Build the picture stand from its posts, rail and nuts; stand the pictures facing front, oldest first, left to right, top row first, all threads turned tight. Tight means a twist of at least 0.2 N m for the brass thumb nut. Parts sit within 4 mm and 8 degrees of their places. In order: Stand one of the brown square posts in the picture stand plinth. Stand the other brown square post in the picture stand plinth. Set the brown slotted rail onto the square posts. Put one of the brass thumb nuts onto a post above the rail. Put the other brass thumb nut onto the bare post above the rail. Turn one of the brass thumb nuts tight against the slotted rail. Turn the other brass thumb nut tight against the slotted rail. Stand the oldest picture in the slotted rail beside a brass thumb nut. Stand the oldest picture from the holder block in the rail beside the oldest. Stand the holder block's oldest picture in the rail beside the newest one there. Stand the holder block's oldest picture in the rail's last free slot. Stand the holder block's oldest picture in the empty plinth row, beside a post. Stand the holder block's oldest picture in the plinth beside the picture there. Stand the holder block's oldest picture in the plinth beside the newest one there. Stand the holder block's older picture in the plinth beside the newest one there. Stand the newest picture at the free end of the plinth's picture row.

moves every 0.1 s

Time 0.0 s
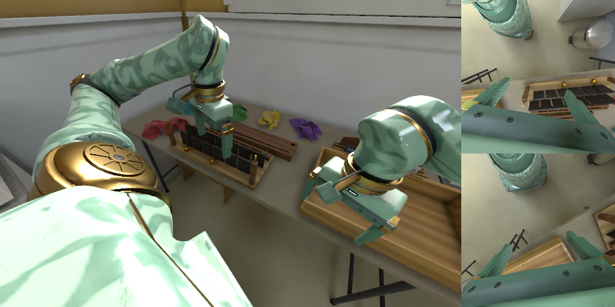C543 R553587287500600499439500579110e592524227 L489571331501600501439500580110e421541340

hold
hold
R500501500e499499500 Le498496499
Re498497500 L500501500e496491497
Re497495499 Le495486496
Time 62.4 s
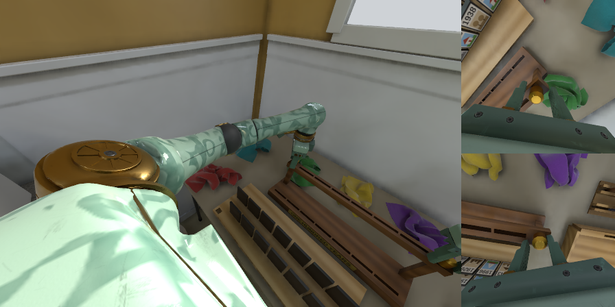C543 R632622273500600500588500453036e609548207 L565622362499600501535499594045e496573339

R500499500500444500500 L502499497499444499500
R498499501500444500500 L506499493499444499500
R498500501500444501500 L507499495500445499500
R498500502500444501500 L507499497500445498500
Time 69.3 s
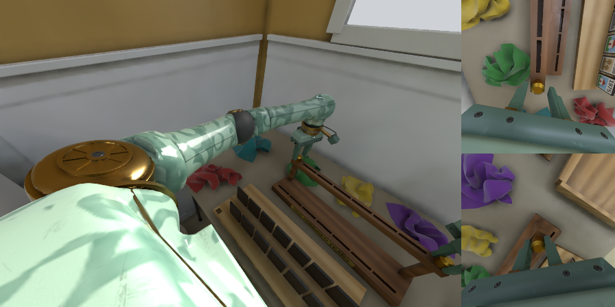C543 R632622274500600501485501401026e609552206 L571617366500600500407500462040e505562338

L500512499
L500505499
L499500500501500500500
hold
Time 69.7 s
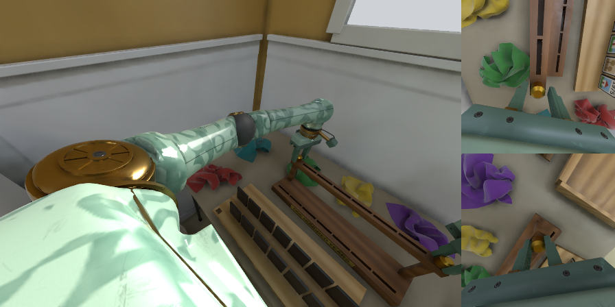C543 R632622274500600501485501401026e609552206 L571620366500600500408500462040e505563337

L500499499
hold
hold
hold
L500499499500500500460
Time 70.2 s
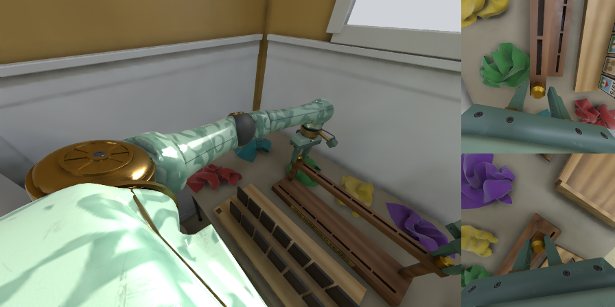C543 R632622274500600501485501401026e609552206 L572620366500600500408500462040e505563337

hold
hold
hold
L499499500500512499500
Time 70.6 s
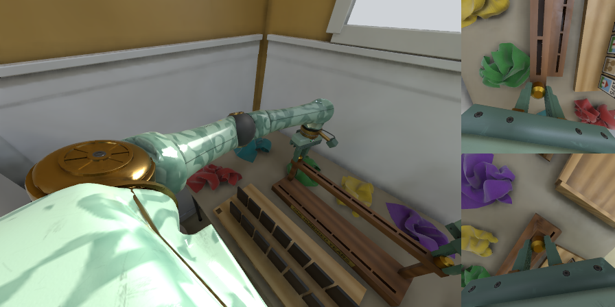C543 R632622274500600501485501401026e609552206 L572620366500600500407500463026e505563337

L499499500500532499500
L500500499500547499500
L500500499500552500500
L500500499500553499500
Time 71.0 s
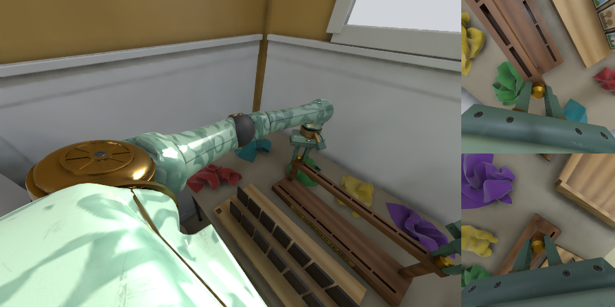C543 R632622274500600501485501401026e609552206 L571620366500600500402500519026e505564337

L500500499499553499500
L500500499499553499500
L501500499499553499500
L501500499500553499500
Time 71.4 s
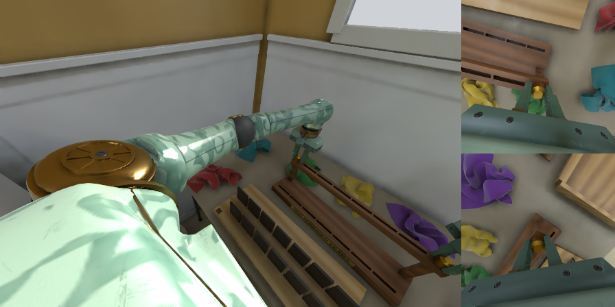C543 R632622274500600501485501401026e609552206 L571621366500600500450500587026e505565336

L501500499500553499500
R499500499 L501500499499553499500
L501500499499553499500
L501500499499554499500
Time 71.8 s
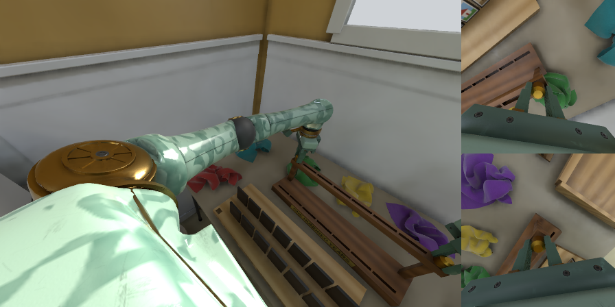C543 R632622274500600500485500401026e608552207 L571621366500600500514500599026e505566336

L501500498499554499500
L501500498499554500500
L501500498499553500500
L501500498499553499500
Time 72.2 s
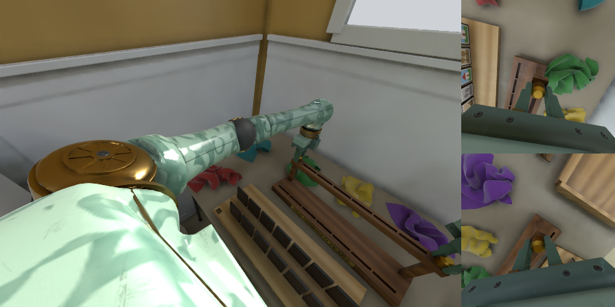C543 R632622274500600500485500401026e608552207 L571621366500600500584500554026e506566335

L500499499499554499500
L500500499500543500500
L500500501500523500500
hold
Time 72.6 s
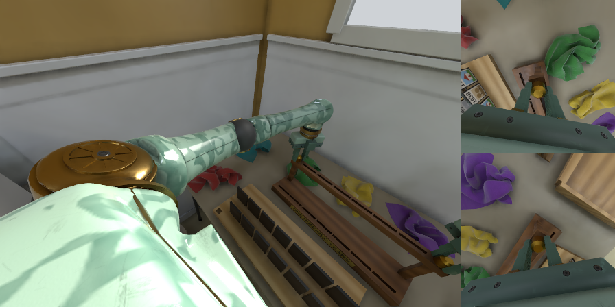C543 R632622274500600500485500401026e608552207 L571621366500600500600500510027e506567335

hold
hold
hold
R498500498500514500500 L500499500501515500500
R498500498500529501500 L500499500500530500500e499497501
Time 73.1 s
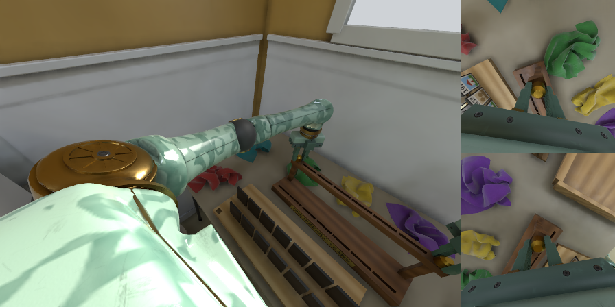C543 R632622274501600500473501404026e608552206 L571621366500600500600500495027e506567335

R499500498500536501500 L500499500500537499500
R499500498500537501500 L500499500500537500500
R499500498500537500500 L500499499500537500500
R499500498500535500500 L500499498500536500500
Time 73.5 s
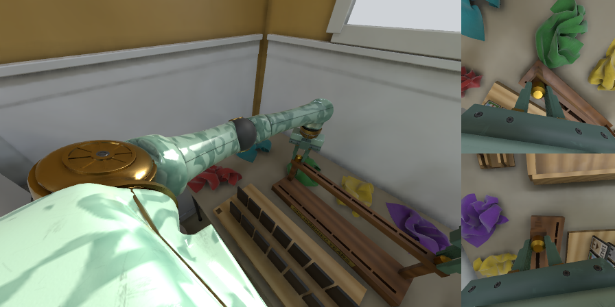C543 R632622274501600501429501429026e608553206 L571621366499600500585500447027e506566335

R500500498499523501500 L500499499500524499500
R500500498499511501500
hold
R499500498
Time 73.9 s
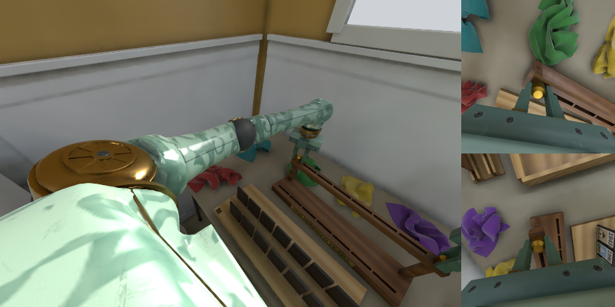C543 R632622274500600500420500440026e608554206 L571621366500600500577500436026e506567335

hold
hold
R499500498500501500516 L501499499500501500516
hold
hold
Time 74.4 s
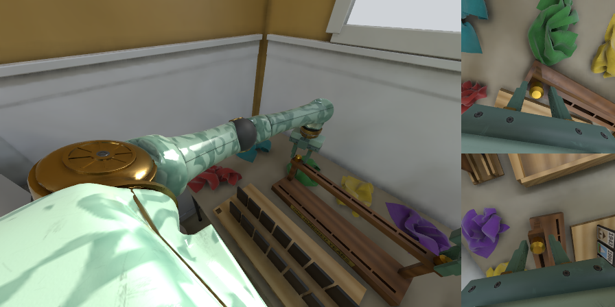C543 R632622274500600500419500441042e608554206 L572620366500600500576500435042e506566335

L499500500
R499495501 L498496500
R500488501 L499489500
R499478496500497500500 L497478497500499500500
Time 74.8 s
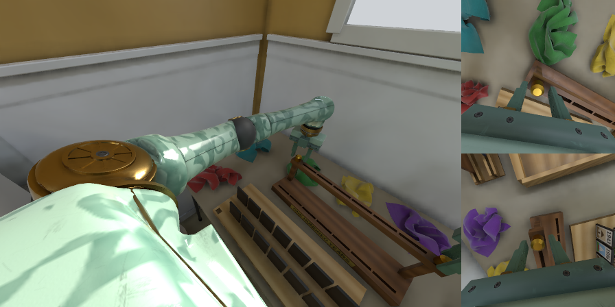C543 R632619274500600500420500440042e608553206 L571617366500600500576500435042e505566336

R496470488500493500500 L492469492500495500500
R493470476500486500540 L484468484500489500484
R489478463500477500540 L474473474500483500500
R486487453500470500540 L466482466500478501500e457497521
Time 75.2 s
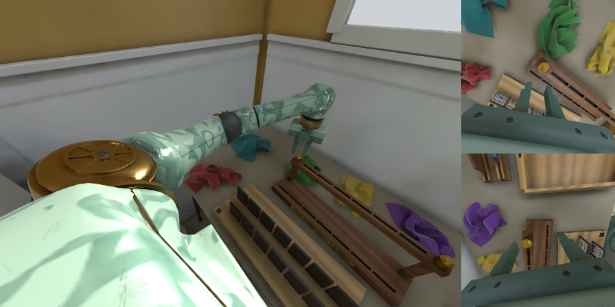C543 R629609265501600500433501426081e613546194 L566607360501600500585500447026e496565342

R485491447499467500529 L462489462499475501500
R484493445499466501500 L460496460499473501500
R484495445499466501500 L459503460499472501500
R485498445499465500500 L460507460499473501500
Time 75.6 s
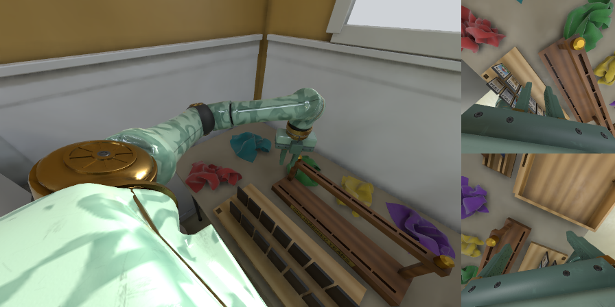C543 R622606240501600500481500402110e614542171 L548605343501600501599499487026e478563349

R485502445499465500500 L460509459498473501500
R484506445499466501500 L460510459498473501500
R484508445499466501500 L460510460499472501500
R485509446499466500500 L461509461499473501500
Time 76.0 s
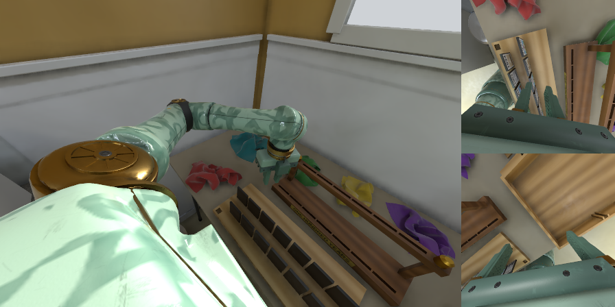C543 R616608217500600500530500404110e609541149 L532609326501600501597499525026e464561351

R486509448499467500500 L462509462499474501500
R488507457500473500500 L468507469499479501500
R491505470500481501500 L478505478499485501500
R495503483499489500500 L488503487499491501500
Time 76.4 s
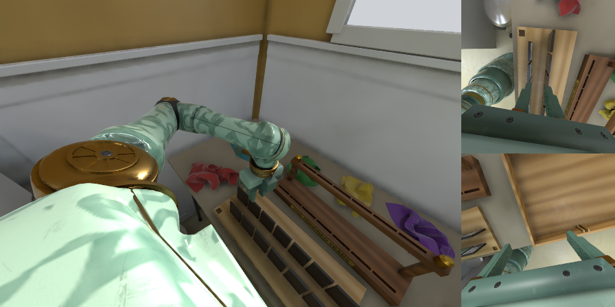C543 R612611202500600501561501420110e599542132 L520611315501600500587499550026e457559351

R499502493499496500500
hold
hold
hold
B500497501
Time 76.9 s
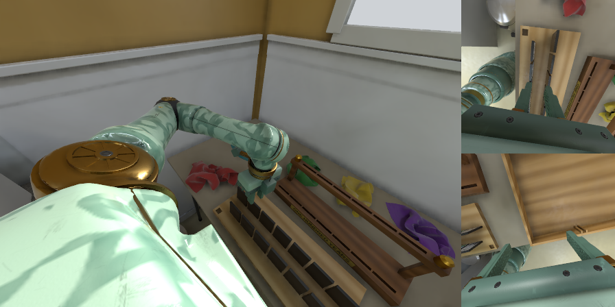C543 R611611201500600500562500421110e598542131 L520612314500600500586500551026e456559351

B501489504
L500500499 B502478509
B504466514
B505457518
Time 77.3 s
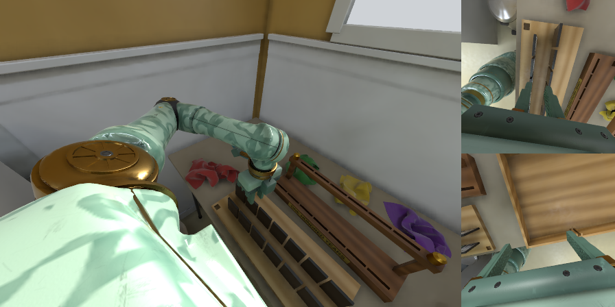C543 R612611201500600500562500421110e599542130 L520612314500600500586500551026e457559350

B506450520
B506447521
B506447521
B505450520
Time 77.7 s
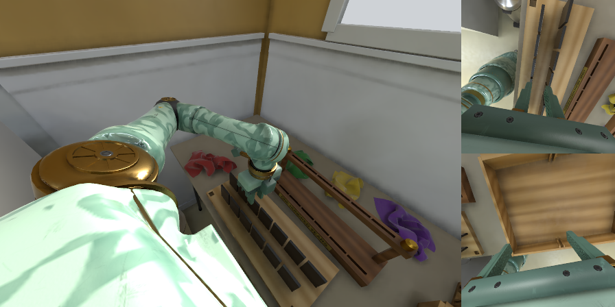C543 R611612201500600500562500421110e598543131 L520612314500600500586500551026e456560351

B505456518
B504464515
B503474510
B501486505
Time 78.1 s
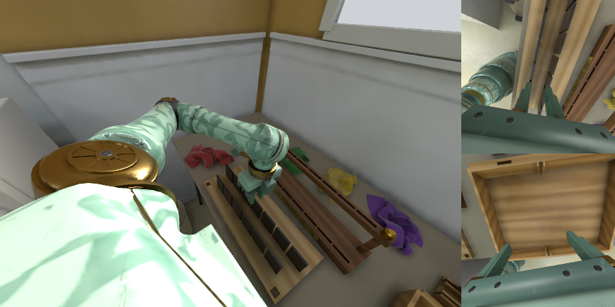C543 R611612201500600500562500421110e598543131 L519612314500600500586500551026e456560351

hold
hold
hold
hold
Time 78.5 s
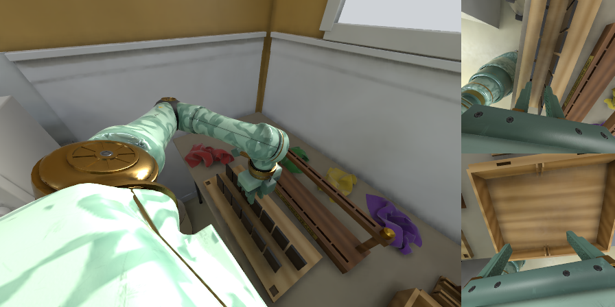C543 R612611201500600500562500421110e598542130 L520612314500600500586500551026e457559350

R500500499
hold
hold
hold
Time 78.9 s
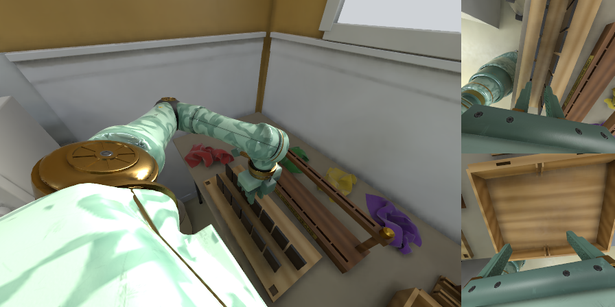C543 R611611201500600500562500421110e598542131 L520612314500600500586500551026e456559351

hold
L499506499
L497514498
L494528497
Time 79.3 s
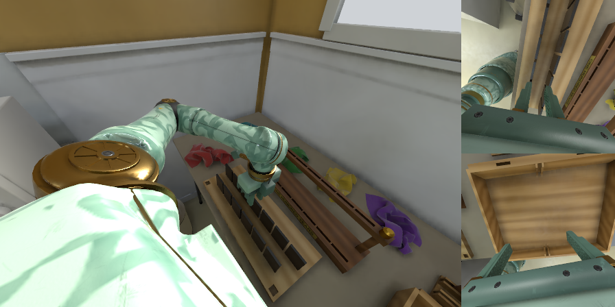C543 R611611201500600500562500421110e598543131 L519614314500600500586500551026e456561350

L493538496
L492543496
L492541496
L494531496
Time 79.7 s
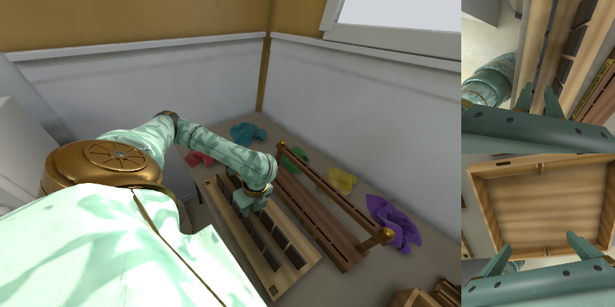C543 R611611201500600500562500421110e598542131 L517629313500600500586500551026e453569347

L496519498
L498507499
hold
hold
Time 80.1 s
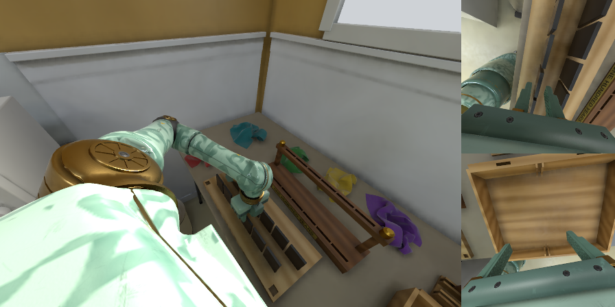C543 R611611201500600500562500421110e598542131 L515637312500600500586500551026e452571346

L500500500
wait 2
L500503500
L500507500501500500500
L501513500
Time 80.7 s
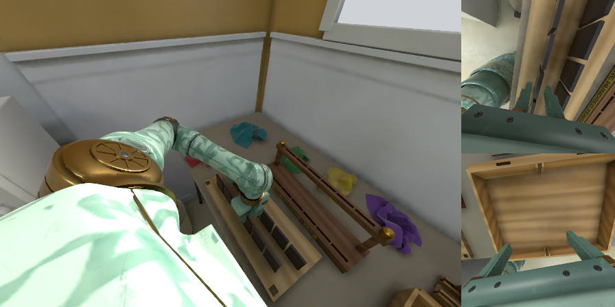C543 R611611201500600500562500421110e598542131 L515639312500600500586500551026e452572346

L501516501
L500515500
L500510500501500499474
L500505500
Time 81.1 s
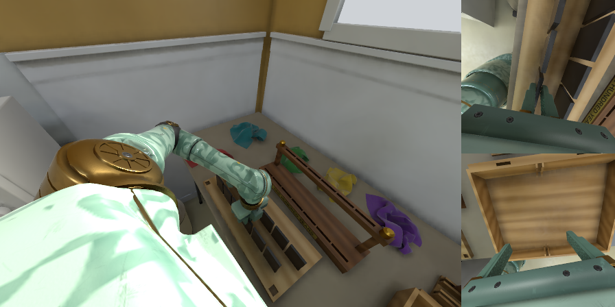C543 R611611201500600500562500421110e598543131 L516644312501600501586499551007e452575345

hold
hold
L500500500
L500496500500500500500
L500489500
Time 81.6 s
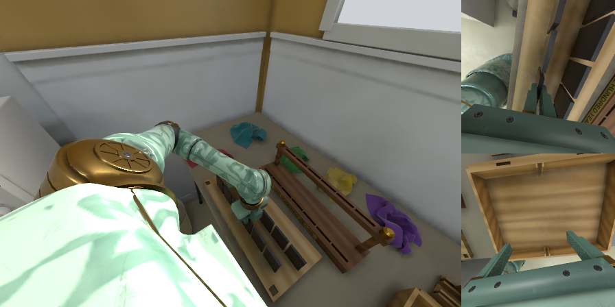C543 R611611201500600500562500421110e598542131 L516644312501600501586499551007e452575345

L500475500
L500463500
L501453501500499500500
L503450503500496500500
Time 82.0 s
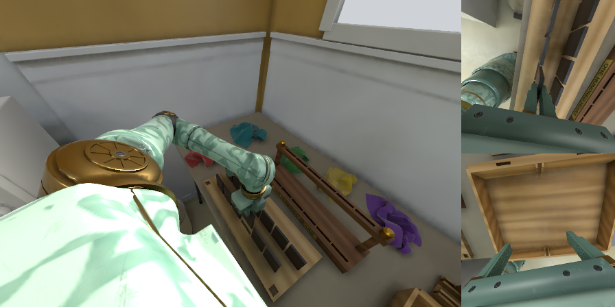C543 R611611201500600500562500421110e598542131 L516627312501600501585498552007e452568348

L508456510500486501500
L514466518499474501500
L521476528499462500500
L526483534500454500500
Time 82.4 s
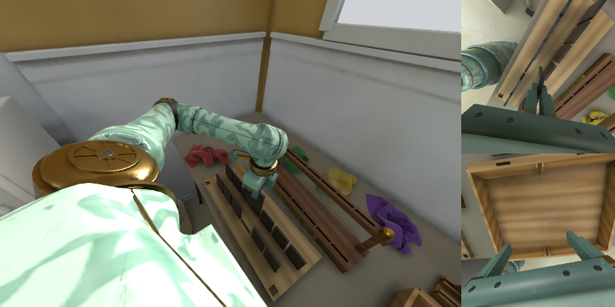C543 R611611201500600500562500421110e598542131 L523614321500600501556499583007e455560350

L528486536500450500500
L529486537501449500500
L529486537501449500500
L528486537501449500500
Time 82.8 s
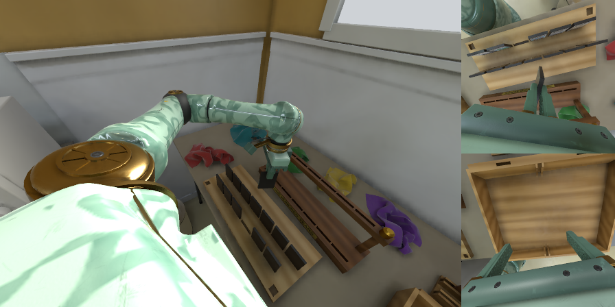C543 R611611201500600500562500421110e598542131 L535608337499600500486500599007e463555352

L528486536500449500500
L528486536501450499500
L528486537501450500500
L528487537501449500500
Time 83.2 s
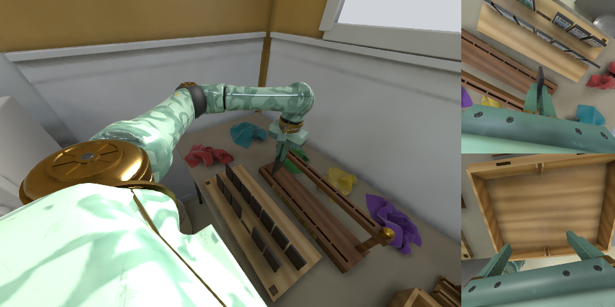C543 R611611201500600500562500421110e598542131 L547602352499600499423500564007e473550352

L528490537501449500500
L528494536501449500500
L528499536501450500500
L527504535501452500500
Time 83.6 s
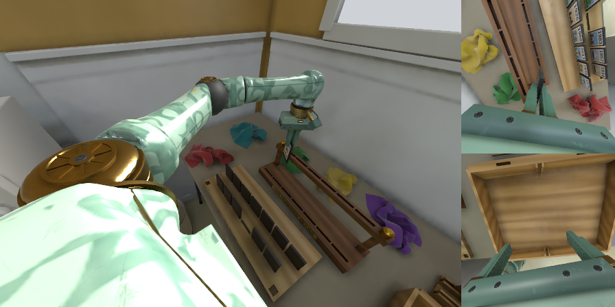C543 R611611201500600500562500421110e598542131 L558601367499600499400499496007e487546349

L523506530501459500500
L518505523502468500500
L511503514502480500500
L504501506501490499500
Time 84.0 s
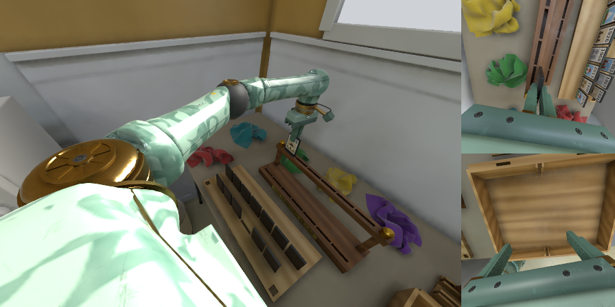C543 R611611201500600500562500421110e598542131 L565602376500600499410499456007e500546343

L501501502
hold
hold
hold
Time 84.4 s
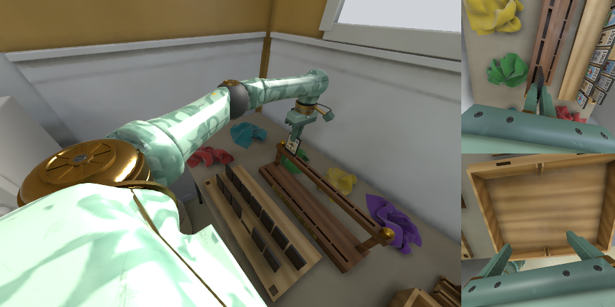C543 R611611201500600500562500421110e598542131 L565603376501600500411500455007e500546343

hold
hold
L503500504
L507501508501501500500
L506504505
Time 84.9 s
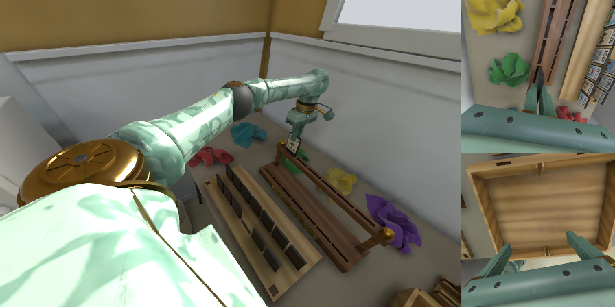C543 R611611201500600500562500421110e598542131 L566603378500600500410500456007e503546341

L502507501
L498509500
L498510500
L500510500
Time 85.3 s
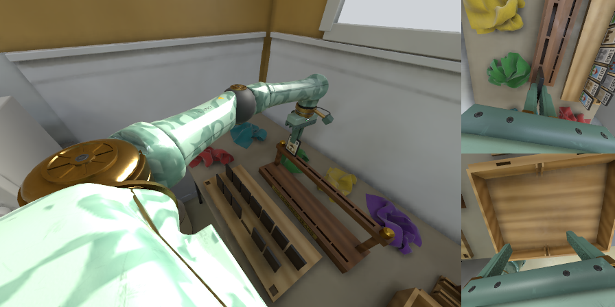C543 R611611201500600500562500421110e598542131 L567606378500600500410501456007e504548341

L500508499
L500504499
hold
hold
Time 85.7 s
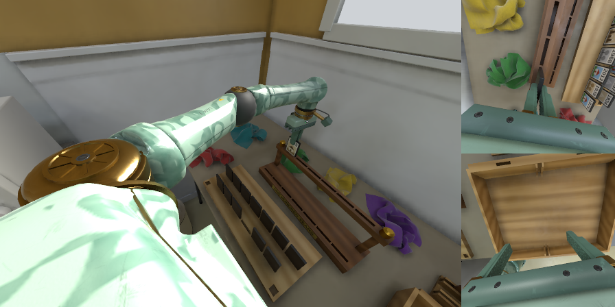C543 R611611201500600500562500421110e598542131 L567608378501600500410501456007e504549341

hold
L500503500500500501519
hold
L500502499500500500500
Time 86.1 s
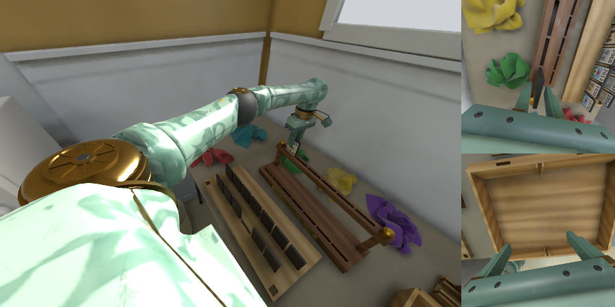C543 R611611201500600500562500421110e598542131 L567609378500600500410500456026e505549340

hold
L499495500
L499489500
L498480498500503500500
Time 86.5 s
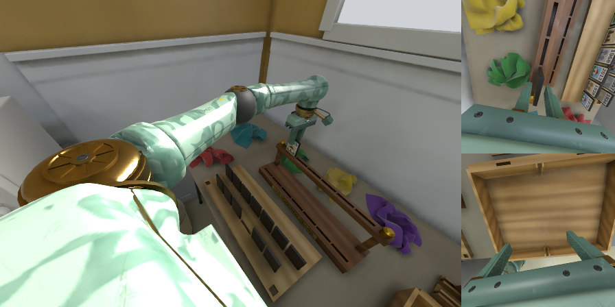C543 R611611201500600500562500421110e598542131 L567606378500600500410500456026e504548341

L496473493500509500500
L492476485500520500500
L487487475500533500500
L483498469499542500500
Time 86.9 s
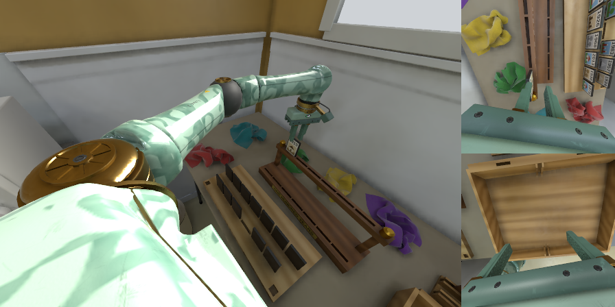C543 R611611201500600500562500421110e598542131 L564598372501600501402501482026e496545345

L481504465499548500500
L481510463499550501500
L481516462500551501500
L480522462499551501500
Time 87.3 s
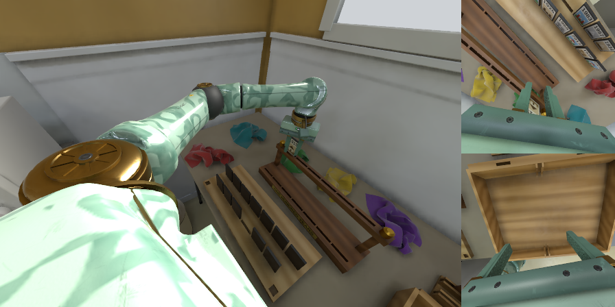C543 R611611201500600500562500421110e598542131 L555603355500600501418499558026e484549350

L480526462499551500500
L480529462499551500500
L481530462499551500500
L481530463499550501500
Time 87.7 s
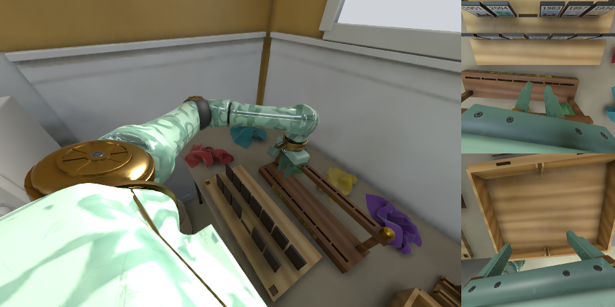C543 R611611201500600500562500421110e598542131 L548615340501600501479499598026e476558350

L481529463499550501500
L481529463499550500500
L481529463499550500500
L481528464500549500500
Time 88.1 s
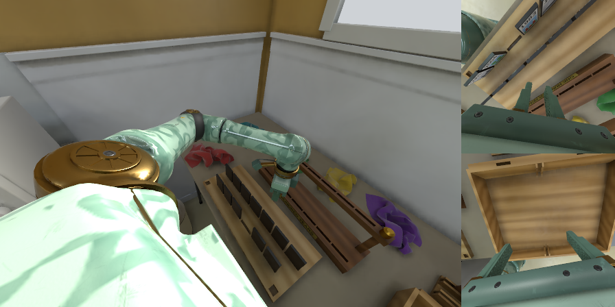C543 R611611201500600500562500421110e598542131 L541626326500600500541500591026e471567348

L482527465500547500500
L485522471499539500500
L490515481499526500500
L495508490500514500500
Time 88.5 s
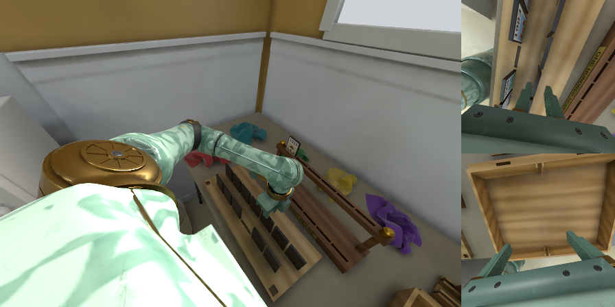C543 R611611201500600500562500421110e598542131 L535636315500600500583500556026e469574346

L498503496500506500500
L499500499
hold
hold
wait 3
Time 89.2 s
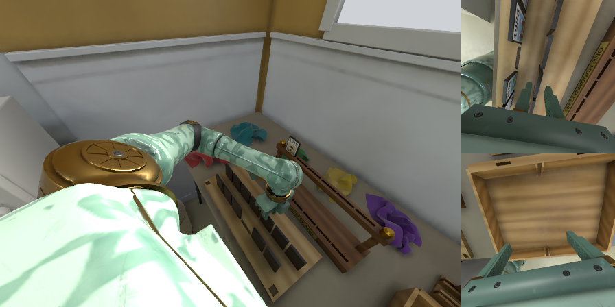C543 R611611201500600500562500421110e598542131 L534636313500600500586500551026e469575345

L500503500
L500507500
L500513499
L500517500
